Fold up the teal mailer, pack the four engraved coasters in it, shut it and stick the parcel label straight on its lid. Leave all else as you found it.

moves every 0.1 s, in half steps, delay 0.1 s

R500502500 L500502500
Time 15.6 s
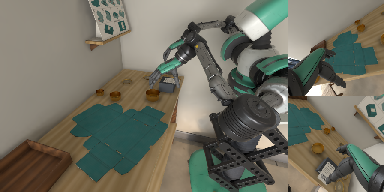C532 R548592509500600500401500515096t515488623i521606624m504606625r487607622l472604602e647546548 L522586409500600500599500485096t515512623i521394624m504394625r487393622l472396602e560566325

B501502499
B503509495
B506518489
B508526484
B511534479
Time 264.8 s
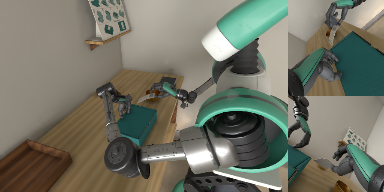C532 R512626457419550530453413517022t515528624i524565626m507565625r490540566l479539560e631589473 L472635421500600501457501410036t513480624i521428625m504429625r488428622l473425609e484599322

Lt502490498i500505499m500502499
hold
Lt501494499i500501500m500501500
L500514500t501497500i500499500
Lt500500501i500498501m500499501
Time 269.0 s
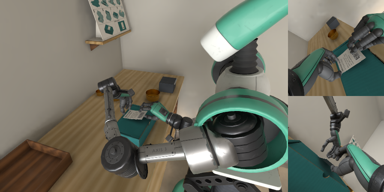C532 R497630413432549555451414515023t515527624i524565626m507565625r490540566l479539560e610637435 L478630422500600500460500408035t515478624i521428625m504428625r488428622l473425609e484598321

Rt500501500 L515526505
L501520498
L499518497
L498516499
L499512497
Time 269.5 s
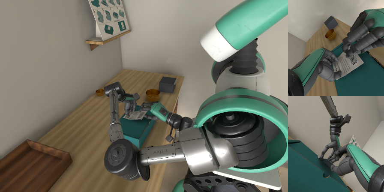C532 R497630413432549555451414515022t515528624i524565626m507565625r490540566l479539560e610637435 L480635423500600500460500408035t515478624i521428625m504428625r488428622l473425609e485600321

L499512497t500500501
R500502500497500501500
R501502503488500505500t500499500 Lt500501501i500500501
R504500506477500511500e503498504
R503500508472500513500 Lm500500501
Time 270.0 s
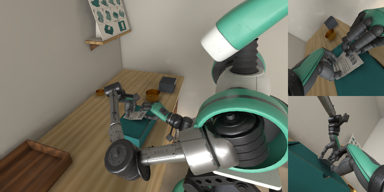C532 R497630413430550552453414520022t516528625i524565626m507565625r490540566l479539560e610637435 L480635422500600500460500409034t515478625i521428626m504428625r488428622l473425609e485600321

R503500508470500512500
R503502508470500512500t498500499 Li500500499
R504502506473502514500 Lt500502500
R503504504483502507500
R501502503495500502500
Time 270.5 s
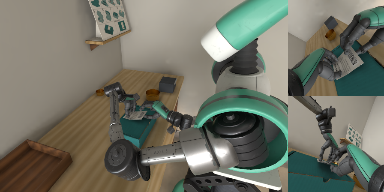C532 R497630415424553538463417543023t516527624i524565626m507565625r490540566l479539560e612636435 L480635423500600501460501409034t515478625i521428625m504429625r488428622l473425609e485600321

Rt498501500
R502502501 Lm500499500
R502504501499500502500
R506504501491500505500 Li500500501
R512506499484500506500t501501500 Lm500499501
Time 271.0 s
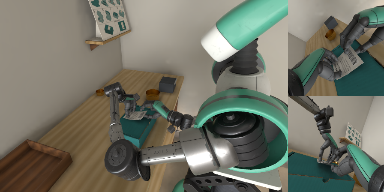C532 R498630415424553537464418544022t514528624i524565626m507565625r490540566l479539560e613636436 L480635423500600501460501409034t515478624i521428625m504428625r488428622l473425609e485600321

R518504495484500506500
R521502493489500504500 Lt499502500
R513500495495500502500 Lm500498501
hold
Lt499502500
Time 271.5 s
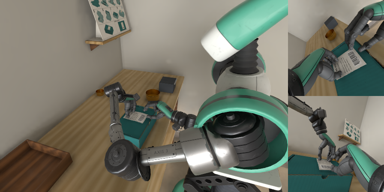C532 R502630414422554531467422553021t515528624i524565626m507565625r490540566l479539560e617635435 L480635423500600501460501408035t515478624i521428626m504429625r488428622l473425609e485600321

Li500500499
R500502500
hold
R508498506502500501500 Lm501497501
R523486520504500500500e517482528 Li500500501
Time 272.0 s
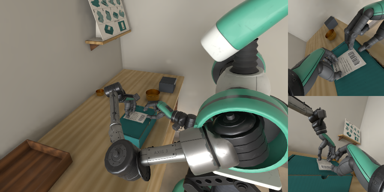C532 R502630414422554531467422552021t515528624i524565626m507565625r490540566l479539560e617635435 L480635423500600501460501408035t515479624i521428625m504428625r488428622l473425609e485600321

R532480540508500497500 L507512495
R531482560511500496500 L525512490t500498500m500500501
R518486573512500495500 L539512484t501492499i500502499m500502500
R499488580512500495500 L543512481t502490498i500503499m500503499
R492490585512502495500 L542512483t501494499
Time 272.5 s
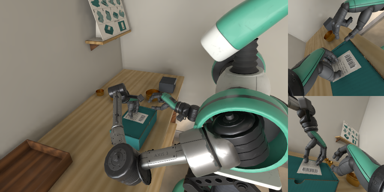C532 R508625429423553535464418545021t515528624i524565626m507565625r490540566l479539560e624626448 L485635420500600501460501408029t514474624i521430625m504430625r488428622l473425609e485601318

R496492591512502495500 L541510484498502499500t501500500m500499500
R505494591512500495500 L542510483t500504501i500498501m500498501e500500482
R514494589513500495500 L542510483
R519494585513502495500e514404562 L535510479t500504501
R515496583514502494500 L521510475
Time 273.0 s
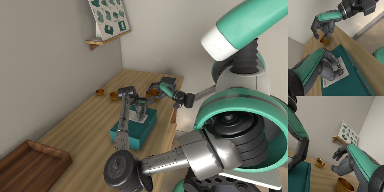C532 R509622453426553541460416536021t515528624i524565626m507565625r490540566l479539560e628608465 L496635416500600501459501409027t515473623i520431625m504430624r488428622l473425609e485603313

R507498563 L505510471t501503501m500499501
R501500530505502498500 L493510470i501499500
L477510478
L462508497
L452508512t499503500i500499500m499500500
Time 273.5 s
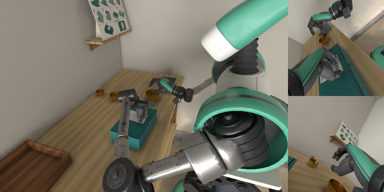C532 R511621464427552545459414531021t515528624i524565626m507565625r490540566l479539560e629594473 L495635411500600501459501409032t516476624i521429625m505429625r488428622l473425609e486603307

L450506520
L449506522t498503500m499498501
L449506522i499499500m500498501
R500502500 L450506520m500497501
L448506519
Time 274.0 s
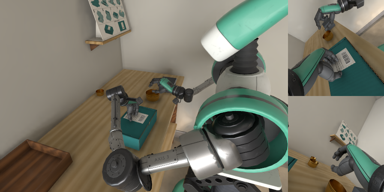C532 R511621464427552546459414531021t515528624i524565626m507565625r490540566l479539560e629594472 L482635416501600500459501409035t515479624i521428625m504429624r488428622l473425609e485601313

L459506516i500499501m500497502
L479506507
L492508503
L496508500499500502500
Lt500499500
Lm499497501
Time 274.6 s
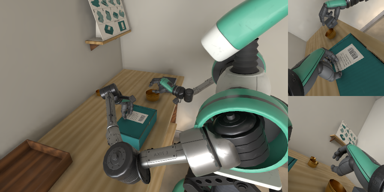C532 R511621464427552546459414531021t515528624i524565626m507565625r490540566l479539560e629594473 L476635419500600501459501409036t515479624i521428626m504429625r488428622l473425609e484600318

hold
R497504501
Li500499499
hold
R499504502 Lm500497501
Li500501500
R499502506 L496504498
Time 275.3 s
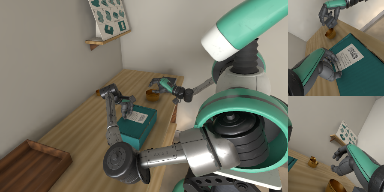C532 R511622464427552546459414531021t515528624i524565626m507565625r490540566l479539560e629594472 L476635419500600501459501409035t515478624i521427625m504428625r488428622l473425609e484600318

R500492531504500495500 L495486496
R501480558510500494500 L492464489
R499474571512500495500 L487448476m500501500
R499476566512500495500 L483446458m500502499
R499484539508500497500 L476446444m500502499e487472458
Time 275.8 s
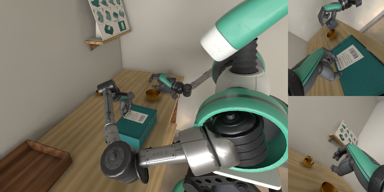C532 R511618476429551548456414526021t515528624i524565626m507565625r490540566l479539560e626578478 L474628416500600500459500409036t515478624i521428625m504426626r488428622l473425609e483597316

L473448438
L472448435
R502502501 L473452440
L483472463
hold
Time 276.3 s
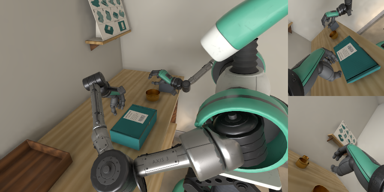C532 R511615481429550550455414523021t515528624i524565626m507565625r490540566l479539560e623569480 L467613400500600500459500409035t515478624i521428625m504427625r488428622l473425609e481591304

L500502500
hold
L500502500
hold
R499502497
R501502498
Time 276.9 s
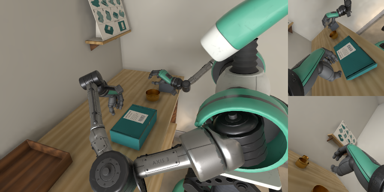C532 R511615481430550550455414523021t515528624i524565626m507565625r490540566l479539560e623569480 L466612398500600500459500409035t515478624i521428625m504427625r488428622l473425609e481591304

R501502498
hold
hold
hold
hold
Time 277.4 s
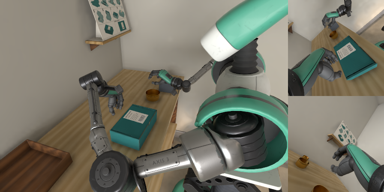C532 R511615481430550550455414523021t515528624i524565626m507565625r490540566l479539560e623569480 L466612398500600500459500409035t515478624i521428625m504427625r488428622l473425609e481591304

hold
hold
hold
hold
hold
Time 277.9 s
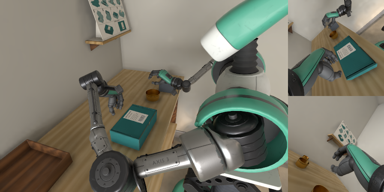C532 R511615481430550550455414523021t515528624i524565626m507565625r490540566l479539560e623569480 L466612398500600500459500409035t515478624i521428625m504427625r488428622l473425609e481591304

done
